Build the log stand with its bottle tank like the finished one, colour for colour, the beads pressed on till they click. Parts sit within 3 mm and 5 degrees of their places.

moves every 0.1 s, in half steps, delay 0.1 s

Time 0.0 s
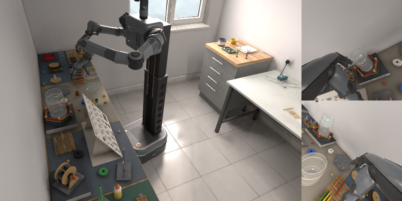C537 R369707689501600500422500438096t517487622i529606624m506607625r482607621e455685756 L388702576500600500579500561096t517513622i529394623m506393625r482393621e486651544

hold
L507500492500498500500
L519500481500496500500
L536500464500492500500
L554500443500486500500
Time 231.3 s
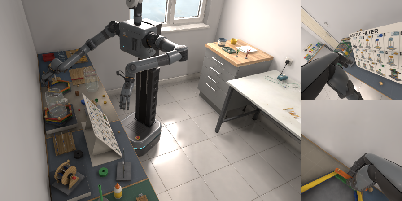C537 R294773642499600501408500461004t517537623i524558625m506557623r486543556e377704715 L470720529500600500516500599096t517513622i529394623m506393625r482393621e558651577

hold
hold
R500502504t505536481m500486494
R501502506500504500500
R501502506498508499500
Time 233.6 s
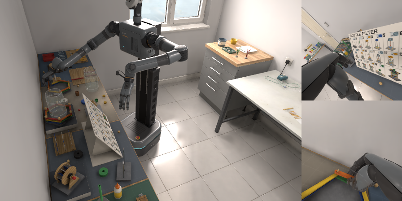C537 R294774644506598480405499468003t516539623i525559625m506558625r486543556e379705720 L469720529500600500516500599096t517513622i529394623m506393625r482393621e558651577

R501500498
L502500501
hold
R500498500502496501500
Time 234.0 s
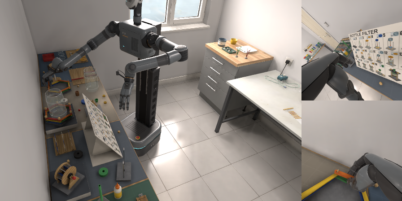C537 R294774643506598480405499468003t517539623i525559625m506558625r486543556e379705720 L469720529500600500516500599096t517513622i529394623m506393625r482393621e558651577

R500498500502494501500
R497500501500494500500
R497498501500494500500 L500500500
R499498502
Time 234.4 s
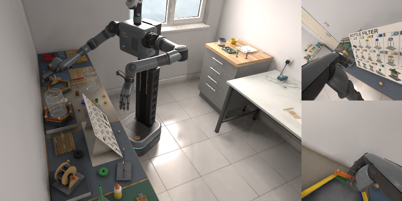C537 R294774643507598481406500465003t517539623i525559625m506558625r486543556e378705720 L470720529500600500516500599096t517513622i529394623m506393625r482393621e558651577

hold
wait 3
R499498502
hold
hold
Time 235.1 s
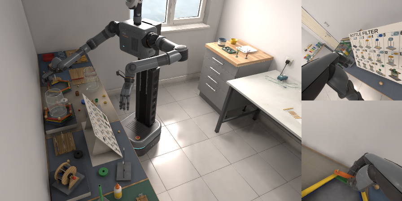C537 R294774643507598481407500464003t517539623i525559625m506558625r486543556e378704720 L470720529500600500516500599096t517513622i529394623m506393625r482393621e558651577

Rt506532484m500484491
R501498503497500501500
R501500503494500498500
R499504502491500496500
R498506503487498494500
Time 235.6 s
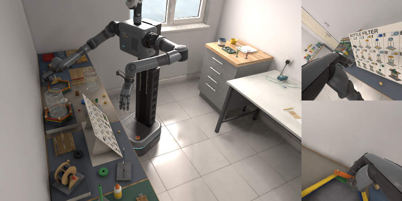C537 R294774644507597479407499464003t517539623i525559625m506558624r486543556e378704721 L470720529500600500516500599096t517513622i529394623m506393625r482393621e558651577

R500508504485498493500
R500510504487500494500
R500510504489500495500
R500512504489500495500
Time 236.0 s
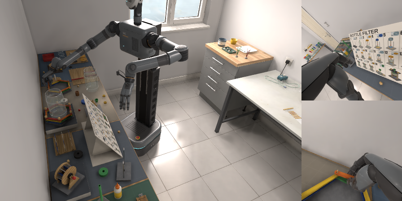C537 R293775644512594469407500463002t517538623i525559625m506555623r486543556e378704721 L470720529500600500516500599096t517513622i529394623m506393625r482393621e558651577

Ri498477489m500489493
R499510502498500499500
hold
R498502499m500491495
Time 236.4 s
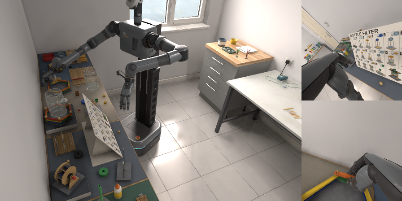C537 R293775644514592463407499463001t517538623i525559624m506553622r486543556e378704721 L470720529500600500516500599096t517513622i529394623m506393625r482393621e558651577

hold
hold
R500502500
hold
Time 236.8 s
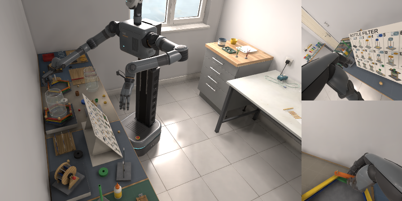C537 R293775644514592464407500464001t517539623i525559624m506553622r486543556e378704721 L470720529500600500516500599096t517513622i529394623m506393625r482393621e558651577

hold
R502500501
R502498501500502500500
R503498502500508500500
R508498503500514500500
R508498503499516502500
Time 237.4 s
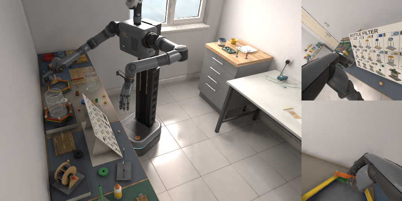C537 R293775644513592463406500466001t516539623i525559625m506553623r486543556e378704722 L469720529500600500516500599096t517513622i529394623m506393625r482393621e558651577

R508500503499514502500
hold
R506500499500502500500
hold
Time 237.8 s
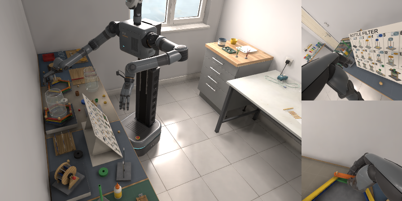C537 R294775644509592462403499474001t515539623i525558624m506554623r486544557e381707724 L469720529500600500516500599096t517513622i529394623m506393625r482393621e558651577

hold
hold
hold
Rt505520492i499485494m500494497
Rt501504499i500497499m500499499
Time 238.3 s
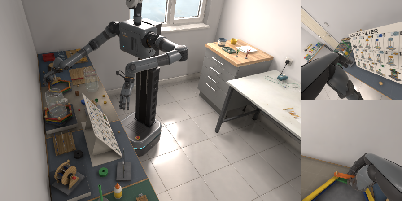C537 R295775644509592463403500474001t515539623i525558624m506554623r486544557e381707724 L470720529500600500516500599096t517513622i529394623m506393625r482393621e558651577

Rt500499500i500501500m500501500
Rt500499500i500502500m500501500
Rt500499500i500502500m500502500
Rt500498500i500502500
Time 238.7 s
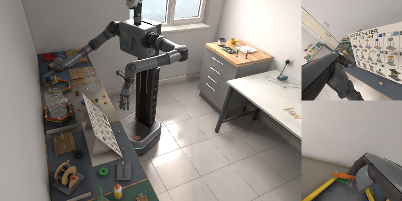C537 R295775644509592462403499475006t515536623i525560625m506556624r486543557e381707724 L470720529500600500516500599096t517513622i529394623m506393625r482393621e558651577

Rt501492500i501507500m500508500r500498503
Rt501491500i500505500m500510500r500499505
Rt501494500r500498506
Rm500503501r500499508
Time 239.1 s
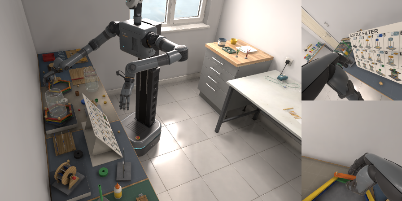C537 R295775644509592462403499475021t516528623i525566625m506565624r487542560e381707724 L470720529500600500516500599096t517513622i529394623m506393625r482393621e558651577

Rr500499505
hold
R499496502r500500502
R499488502
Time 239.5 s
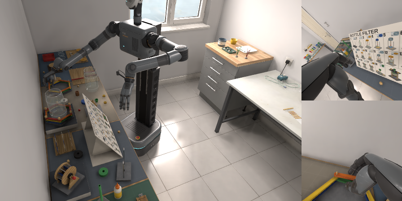C537 R295775644509592462403499475023t516527623i525566625m506567625r487541566e381707724 L470720529500600500516500599096t517513622i529394623m506393625r482393621e558651577

R499478502502500501500
R499472502508498503500r500500499
R498470503514494504500
R498470503520492506500
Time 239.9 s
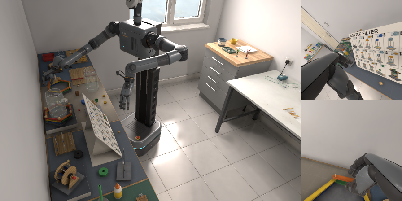C537 R294770645508594466404499474023t516527623i525566625m506567625r487541567e381706725 L470720529500600500516500599096t517513622i529394623m506393625r482393621e558651577

R497474505522492507500
R498482503518494505500
R498490503511496502500
hold
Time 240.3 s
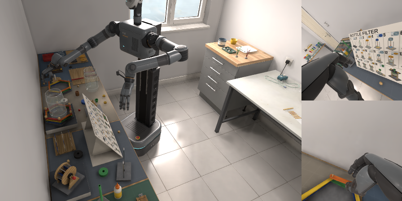C537 R294766646506598480405499469023t516527623i525566625m506567625r487541566e378703726 L470720529500600500516500599096t517513622i529394623m506393625r482393621e558651577

R500498500502500501500
hold
hold
R497500508504498500500t500504500i500496500m500495500
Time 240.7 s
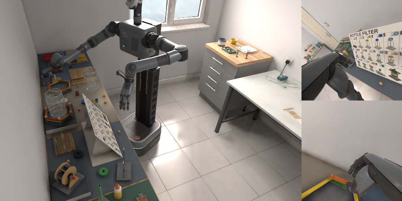C537 R293765647505598481405499468023t516527623i525566625m506567625r487541566e378703726 L470720529500600500516500599096t517513622i529394623m506393625r482393621e558651577

R492500516509496504500i500495500
R484498528517492506500t500504500i500495500m500495500
R480498535523490508500t500504500i500495500m500495500
R482500531520494506500i500495500m500495500
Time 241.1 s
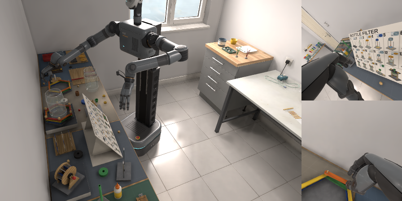C537 R291765651502600491407499464014t516531623i525561625m506561625r487541566e377701726 L470720529500600500516500599096t517513622i529394623m506393625r482393621e558651577

R488502523514496504500t500504500i500495500m500495500
Rt500504500i499495500m500494500
R498498503t500504500i499494500m500494500
Rt500504501
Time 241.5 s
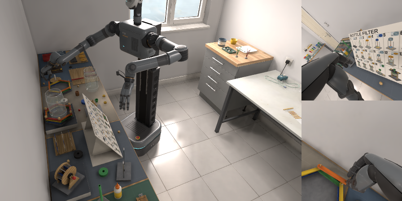C537 R289765655500600499408499461002t517536623i524555625m506554625r487541566e376699726 L470720529500600500516500599096t517513622i529394623m506393625r482393621e558651577

Rt500504500
Rt500505500
Rt501509497i500495498m500496498
R501500498t503520492i499489496m500491495r500500497
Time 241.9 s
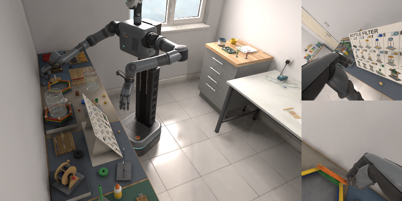C537 R288765656500600499408499461000t516540624i524552625m506551625r487541566e376699726 L470720529500600500516500599096t517513622i529394623m506393625r482393621e558651577

R501502498i499490496
Rt502514494i499492496m500494496r500500497
Rt501506498i500496498m500498499r500500497
Rt500500499i500499499m500501500r500500497
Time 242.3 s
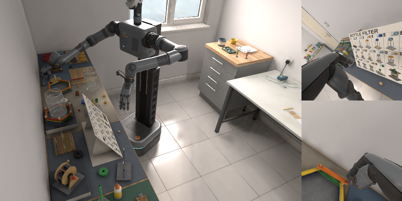C537 R289766655500600499408499461000t516542623i524551625m506549623r487541563e376699726 L470720529500600500516500599096t517513622i529394623m506393625r482393621e558651577

Rr500500497
R502502501r500501498
R505504503
R507506504r500500501
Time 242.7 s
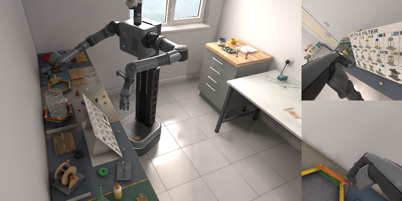C537 R289766655500600499408499461000t516541623i524552624m506550624r487541560e376699726 L470720529500600500516500599096t517513622i529394623m506393625r482393621e558651577

R505508503
R503510502
R502510501m500499500
R500510500
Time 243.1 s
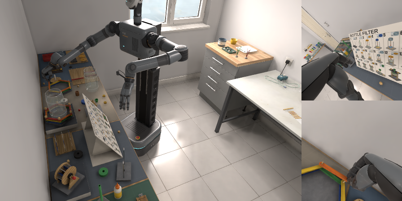C537 R290768656500600499408499461000t516541623i524552624m506550624r487541561e376700727 L470720529500600500516500599096t517513622i529394623m506393625r482393621e558651577

R500508500
R500508500
R502510501503500499500t501505499i500494499m500496499r500500501
R502512501t501506499r500500502
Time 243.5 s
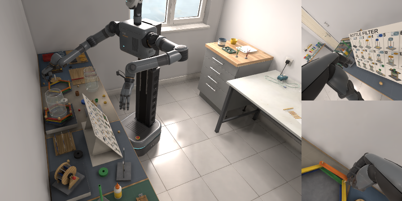C537 R290769656499600499408499461000t516541623i524552624m506550624r487541561e377701726 L470720529500600500516500599096t517513622i529394623m506393625r482393621e558651577

R502516501t501507499
R502518501t502508498i500495498m500498499
Ri500497498
Rt502511496i499493497m500496498
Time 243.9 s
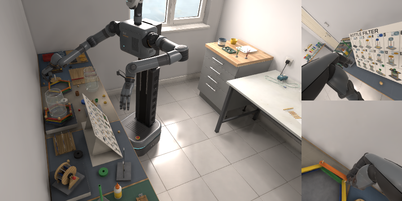C537 R290769656499600500408499461000t516541623i524550625m506548624r487541563e377701725 L470720530500600500516500599096t517513622i529394623m506393625r482393621e558651577

Rt502511496m500495498
Rt502512496m500495498r500500499
R499504502t502513495i499491497
Rt502514495m500495497
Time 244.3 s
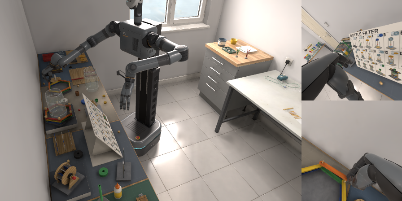C537 R290769656499600500408499461000t516541623i524551625m506547624r487541562e377701725 L470720530500600500516500599096t517513622i529394623m506393625r482393621e558651577

R498504499500500500500t502514494i499490496
R500504500t501508498i500496498m500500499
Rt502510496i500495497m500499498
Rt502515494i499493496m500496497
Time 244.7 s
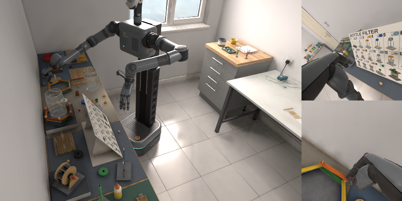C537 R290769656499600500408499461000t516542623i524551625m506548624r487541562e377701725 L470720530500600500516500599096t517513622i529394623m506393625r482393621e558651577

R502502501t502513495i499493497m500497498
R503494499t501502498i500501499m500504500r500500502
R505490489503500499500t500490501i501513501m500514501r500499504
R514492467511498502500t500485501i501511500m500515501r500499505
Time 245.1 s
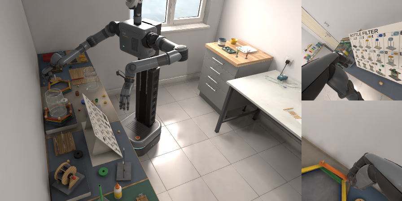C537 R290768656500600500408500461000t517543622i524554625m506551623r487541563e377701726 L470720529500600500516500599096t517513622i529394623m506393625r482393621e558651577

R523498446516496505500i501510500m500513501
R526504438517498506500t500492501
R524506441516498505500i500503500
R519510453512498503500
